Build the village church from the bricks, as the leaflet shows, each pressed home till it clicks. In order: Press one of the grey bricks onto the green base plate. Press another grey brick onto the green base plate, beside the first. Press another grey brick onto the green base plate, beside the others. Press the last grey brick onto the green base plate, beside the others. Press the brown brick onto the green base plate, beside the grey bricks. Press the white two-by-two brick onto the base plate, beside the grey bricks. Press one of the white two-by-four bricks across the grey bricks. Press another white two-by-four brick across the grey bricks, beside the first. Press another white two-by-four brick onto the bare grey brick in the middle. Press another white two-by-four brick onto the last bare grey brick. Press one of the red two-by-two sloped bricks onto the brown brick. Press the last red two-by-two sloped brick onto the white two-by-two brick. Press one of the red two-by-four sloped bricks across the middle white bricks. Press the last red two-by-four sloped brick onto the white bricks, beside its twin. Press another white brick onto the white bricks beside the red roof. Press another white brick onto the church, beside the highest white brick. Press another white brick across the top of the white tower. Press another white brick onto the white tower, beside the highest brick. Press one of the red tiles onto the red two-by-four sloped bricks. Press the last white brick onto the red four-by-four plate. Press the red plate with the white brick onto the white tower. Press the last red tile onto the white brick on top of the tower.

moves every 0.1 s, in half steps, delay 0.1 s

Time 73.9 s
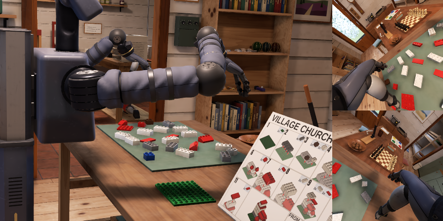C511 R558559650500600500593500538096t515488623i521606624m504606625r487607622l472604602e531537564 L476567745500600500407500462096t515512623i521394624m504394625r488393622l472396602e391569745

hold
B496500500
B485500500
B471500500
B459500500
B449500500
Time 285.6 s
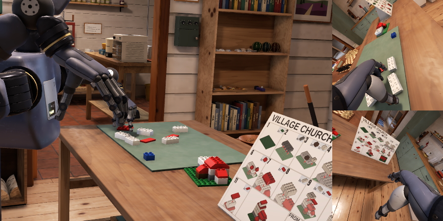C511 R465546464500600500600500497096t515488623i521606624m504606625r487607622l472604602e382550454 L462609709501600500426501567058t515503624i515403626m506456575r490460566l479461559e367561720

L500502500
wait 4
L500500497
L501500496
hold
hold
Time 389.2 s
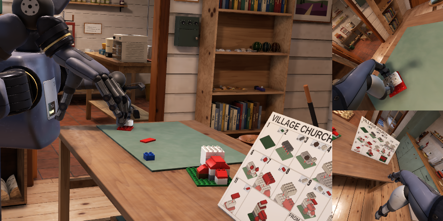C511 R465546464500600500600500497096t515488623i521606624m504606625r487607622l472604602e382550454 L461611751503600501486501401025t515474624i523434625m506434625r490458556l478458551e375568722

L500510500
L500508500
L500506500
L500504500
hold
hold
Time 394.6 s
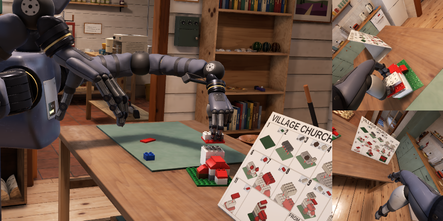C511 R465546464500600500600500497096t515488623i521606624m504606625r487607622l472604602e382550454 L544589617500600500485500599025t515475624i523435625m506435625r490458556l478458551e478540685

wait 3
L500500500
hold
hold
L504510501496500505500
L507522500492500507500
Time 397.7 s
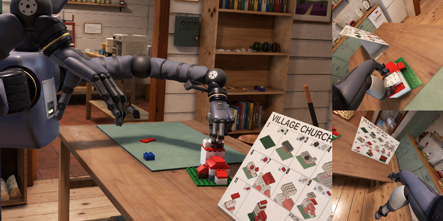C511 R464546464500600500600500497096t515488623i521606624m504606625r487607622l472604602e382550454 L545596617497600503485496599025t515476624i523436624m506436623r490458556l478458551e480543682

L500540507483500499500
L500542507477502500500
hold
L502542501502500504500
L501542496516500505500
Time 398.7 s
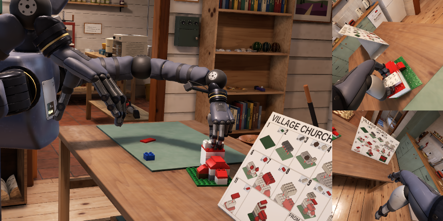C511 R464546463500600500600500497096t515488623i521606624m504606625r487607622l472604602e382550454 L545596616497600503484496599025t515476624i523436624m506437623r490458556l478458551e480544682

L501500506488500499500
L499500504
hold
hold
hold
hold
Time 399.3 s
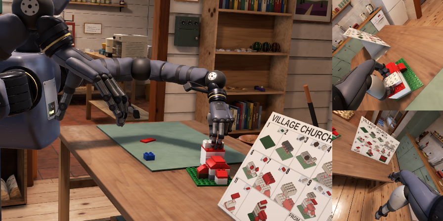C511 R465546464500600500600500497096t515488623i521606624m504606625r487607622l472604602e382550454 L545596617497600497484502599025t515475624i523435625m506435624r490458556l478458551e479545685

L500502500
L500504500
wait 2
L500502500t502477494i499511497m499511496
Lt499500500i500501500m500501500
L500500500t500501500i500499500m500499500
L499496502t500502500i500497500m500497500e500488500
L497480508501498498500t500503500i500496500m500496500e494478508
L494462518502494497500t500507499i500492500m500492500r500501502l500501501
L488458549504484495500t500506500i500489500m500490500r500503503l500502505
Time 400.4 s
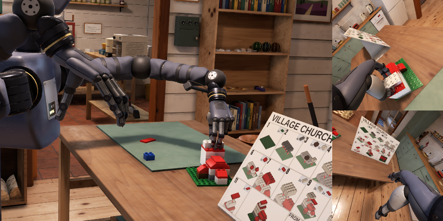C511 R465546464500600500600500497096t515488623i521606624m504606625r487607622l472604602e382550454 L544594618498600498484502599032t515478624i523432625m506432625r490458556l478458551e479543685

L483466575504476495500t500503500i500494500m500493500r500501506l500501504
L486482558501482498500m500497500r500501504l501502504
Lr500500503l501501504
L500500500r500500502l501501504
Lr500500502
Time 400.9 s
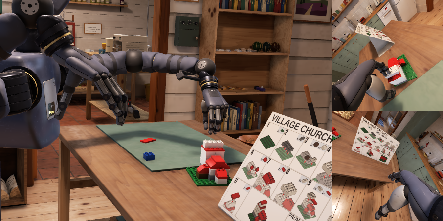C511 R464546464500600500600500497096t515488623i521606624m504606625r487607622l472604602e382550454 L541587630500600499471501596045t515484624i523424625m506423625r490460562l479461556e471539696

Lr500500502
Lt500502501i499496501m500505499r500500502
Lt500511502i497486502m499517489
Lt500521501i495477501m499530471r500500502
Lt500525498i494476498m500526460
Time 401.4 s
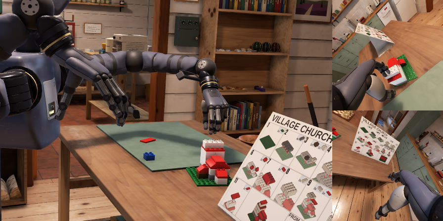C511 R465546464500600500600500497096t515488623i521606624m504606625r487607622l472604602e382550454 L542587629500600500471500596048t515487625i522419626m506429622r490460565l479461559e471539696

Lt500518497i494485496m501516466l500500501
L500500500m501505478
hold
Lm500500495
hold
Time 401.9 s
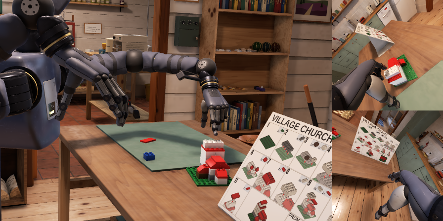C511 R465546464500600500600500497096t515488623i521606624m504606625r487607622l472604602e382550454 L542587629500600500471500596069t515511623i515399625m506457577r490460566l479461560e471539696

L494500528500490500500t500487501i500507500
L482500579500472500500t500484500i500511500m500500499e451492558
L469504617500462500500t500485497e423492582
L458510624500462500500t500489491i500510491e413502582
L452522616500466500500t501488484i501512483e407514575
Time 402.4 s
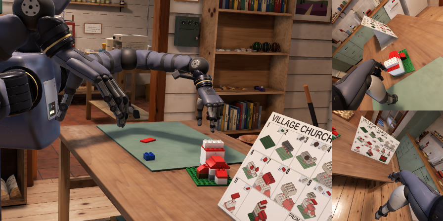C511 R465546463500600500600500497096t515488623i521606624m504606625r487607622l472604602e382550454 L538588643500600500456500590049t515497623i515409625m506456574r490460566l479461560e462538706

L444534606500470500500t501490486i501511483e408518565
L438544601502472501500t500495496i501505496
L434546600502474501500t500489496i501509499m500500498r500499498l500500498
L426544597500478500500t500498499i500499500m501500500r500499500l500500499
L418538591500482500500t500491496i501509494m500500499r500500498l500500499
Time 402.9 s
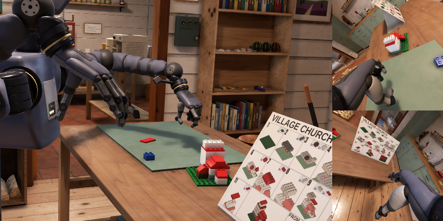C511 R465546464500600500600500497096t515488623i521606624m504606625r487607622l472604602e382550454 L523597673500600500432500573028t516483610i516423612m506456574r490460566l479461560e436544724

L411532583499486502500t502483493i503517489m500500497r500500497l501499498
L405528579500490503500t500502499i500499499m500500501r500500501l500500501
L406528571502492501500
L412530566500494500500m500500502r500500502
L431534551500496500500m500500501r500500501e422522493
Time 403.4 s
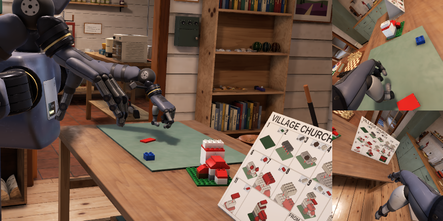C511 R465546464500600500600500497096t515488623i521606624m504606625r487607622l472604602e382550454 L499606695500600500423500564018t516476605i517429607m507457574r490460565l479461559e405552730

L456542532e455520493
L479538514500498503500e482510497
L495526506e497498500
L499514502
L500504500
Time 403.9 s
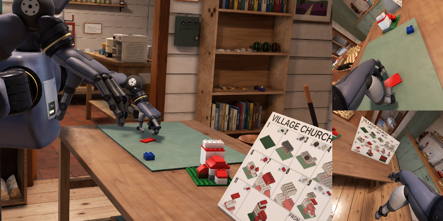C511 R465546464500600500600500497096t515488623i521606624m504606625r487607622l472604602e382550454 L488615703500600500421500562026t516481606i516425608m506457574r490460566l478461560e394555729

hold
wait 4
L501498498
hold
hold
hold
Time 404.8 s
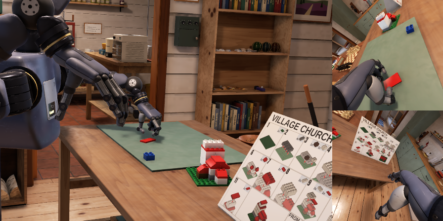C511 R465546464500600500600500497096t515488623i521606624m504606625r487607622l472604602e382550454 L488615703500600500421500562026t516481606i516425608m506457574r490460566l478461560e394555729

L502512501
L504524501
L504530501
L503530500
L500522500
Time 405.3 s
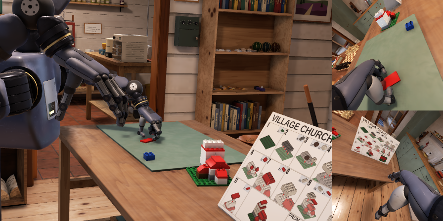C511 R465546464500600500600500497096t515488623i521606624m504606625r487607622l472604602e382550454 L489620703500600500421500562026t516481606i516425608m506457574r490460566l478461560e395554729

L500514500
L497508500
L497506500500500500500
hold
hold
Lt501496500i500504501
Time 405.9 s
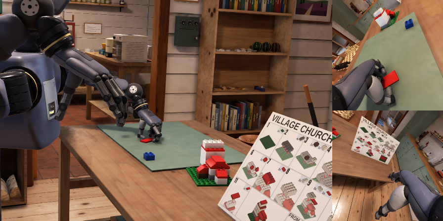C511 R465546464500600500600500497096t515488623i521606624m504606625r487607622l472604602e382550454 L489622703500600500421500562025t516481606i516425607m506457574r490460566l478461560e396554729

hold
hold
Li500504501
Li500504501
Lt500502501i501504501
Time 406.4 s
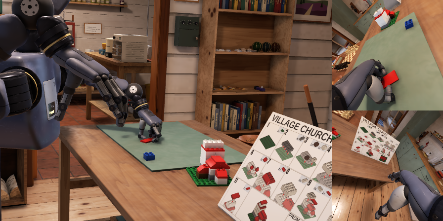C511 R465546463500600500600500497096t515488623i521606624m504606625r487607622l472604602e382550454 L489622703501600500421500562019t517477606i517430607m506457574r490460566l478461560e396554729

Lt500504501i501504501
Lt500504500i501504500
Li500504500
Li500504500
Li500504501
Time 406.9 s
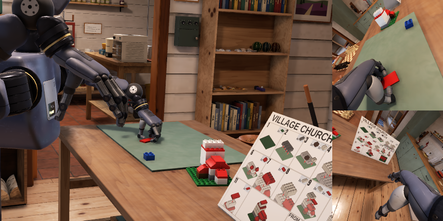C511 R465546463500600500600500497096t515488623i521606624m504606625r487607622l472604602e382550454 L489622703500600500422500562019t517480606i518435607m507457574r490460566l478461560e396554729

Li500500501
Lt500497500i500501500m500500499r500500499l501500499
Lt500494499i500503498m500500497r500500497l501500497
L499502502t500494499i501504498
L499496502t500495499i501506498m500500497r500500497
L500490500i501508498m500500497r500500497l501500497
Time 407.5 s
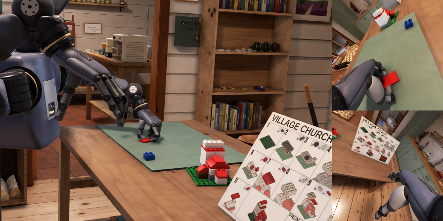C511 R465546464500600500600500497096t515488623i521606624m504606625r487607622l472604602e382550454 L489622703500600500422500562017t517477606i518435607m507457572r490460563l479461557e396554729

L500484500m500500497
L501472498i501508497m500500497r500500497
L505458494500502500500m500500497r499500497l500500498
L515450477500506500500
L531446453500512500500m500500497r500499497l500499498
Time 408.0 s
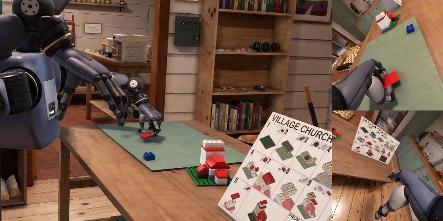C511 R465546464500600500600500497096t515488623i521606624m504606625r487607622l472604602e382550454 L490615702500600500422500563016t517477607i517435608m507456567r490460559l479461554e395554729

L547450428500518500500
L561460410500522500500m500500497r500499498
L565466401500524500500m500499498r499499499l500499499
L566464400500524500500
L564458403500524500500e608464477
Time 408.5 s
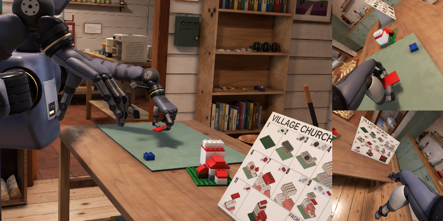C511 R465546464500600500600500497096t515488623i521606624m504606625r487607622l472604602e382550454 L506602677500600500437500578017t517477607i517435608m507456563r490459557l479459552e420549728

L563452404500524500500m500499499r500498499l500499499
L561446406498522499500
L560448405498522499500
L563450404500524500500
L564458403500524500500e598468434
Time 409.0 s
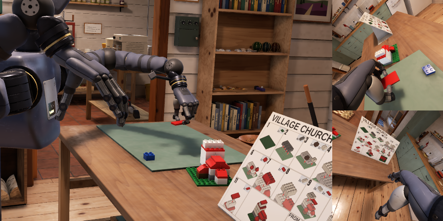C511 R465546464500600500600500497096t515488623i521606624m504606625r487607622l472604602e382550454 L521590654500600500453500588017t517477607i517435608m507455562r490457556l478458551e443541720

L566472400498524499500e595474424
L567486398500524497500e593486415
L563496400500524500500e587502408
L559502409500522500500e575506408
L548512426498518499500e558510421
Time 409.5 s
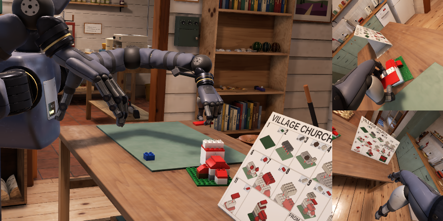C511 R465546464500600500600500497096t515488623i521606624m504606625r487607622l472604602e382550454 L538585627499600500475499597017t517477607i517435608m507455562r490457556l478458551e469536699

L533522450500512497500
L519524472500506497500
L507520490
L500514500
hold
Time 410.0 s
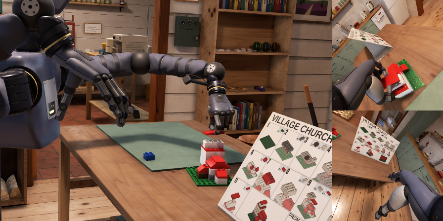C511 R465546464500600500600500497096t515488623i521606624m504606625r487607622l472604602e382550454 L545590617500600500482500598017t517477607i517435608m507455562r490457556l478458551e478539685

hold
Lt498497498
hold
hold
hold
hold
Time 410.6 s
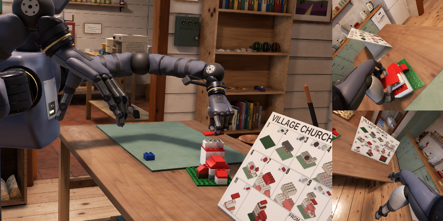C511 R465546464500600500600500497096t515488623i521606624m504606625r487607622l472604602e382550454 L545590618500600500482500598017t516477607i517435608m507455562r490457556l478458551e478540686

L504506501497502510500
L507514500495504519500
L506520499499502514500
L503518500
L499514502
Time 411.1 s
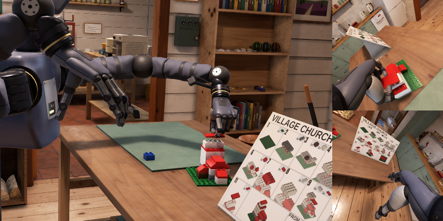C511 R465546464500600500600500497096t515488623i521606624m504606625r487607622l472604602e382550454 L546593617491600498484500599017t516477607i517435608m507455562r490457556l478458551e481543681

L497512500
L500510500
L500508500
L500504500
hold
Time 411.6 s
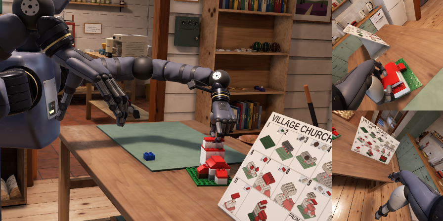C511 R465546464500600500600500497096t515488623i521606624m504606625r487607622l472604602e382550454 L545596617491600499483500599017t516477607i517435608m507455562r490457556l478458551e481544681

hold
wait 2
L500498500500498500500
L498494499500496500500
L497494500500496500500
L497496500500496500500
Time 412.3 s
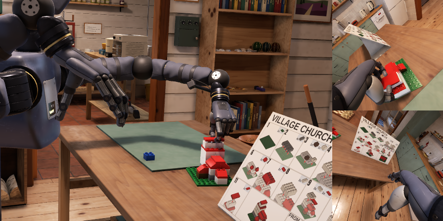C511 R465546464500600500600500497096t515488623i521606624m504606625r487607622l472604602e382550454 L545595617491600499482500598017t516477607i517435608m507455562r490457556l478458551e480544682

L498504499
L500510500
L500508500
L500504500
hold
hold
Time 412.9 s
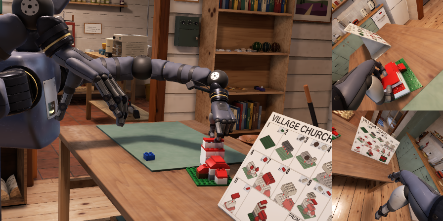C511 R465546464500600500600500497096t515488623i521606624m504606625r487607622l472604602e382550454 L545596617491600499480500598018t516477608i517434608m507455562r490457556l478458551e480544683

hold
Lt500498499i501504498
L500502500t500500501i500501500
L500500500t500502500i500499500
L500498500t499503500i499497500
L500494500t499505500i499496500
L500490500t499507500i499490499m500501503r500501502l500501501
L498490499500500490500t500504499m500501506r500500504l501502505e493486512
L497490498503500482500t501500499m500500507r500501504l500501504e486480522
L497494500502500487500i500499500m500500506r500502506l501502504
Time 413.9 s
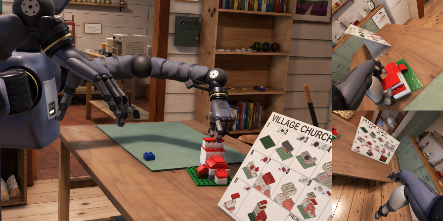C511 R465546464500600500600500497096t515488623i521606624m504606625r487607622l472604602e382550454 L545594617498600500480500598029t516483607i516424607m507456568r490457559l479460554e479541685

Lm500500505r500502505l500501504
Lm500501504r500500503l501501504
L500500500500500500500m500501503r500500502
Lr500500502
Lt500496500i500504500r500501502l500500501
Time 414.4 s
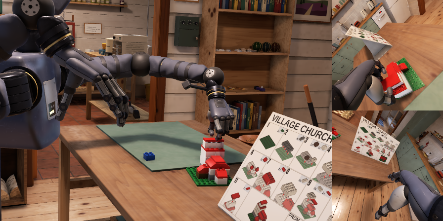C511 R465546464500600500600500497096t515488623i521606624m504606625r487607622l472604602e382550454 L545594617500600500480500598027t516482607i516424608m507457574r490459565l479461559e478541686

L499502502t501488500i501512500
hold
L500502500i501505500
L500502500i501504500
L500508500t501500500i500501500
